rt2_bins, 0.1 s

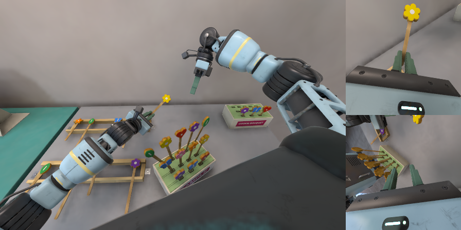R 512 -286 267, -29 42 -86, 75 -46 -48, 34. L 576 -95 134, 66 -67 -34, -73 -48 -48, 9. Base. Head -21 43. Camera 98 -30 574, 68 -26 -69, -36 -93 0

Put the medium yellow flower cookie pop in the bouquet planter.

0 131 139 135 138 131 124 177 128 124 132 127 119 120 234 128 128 128 128 128
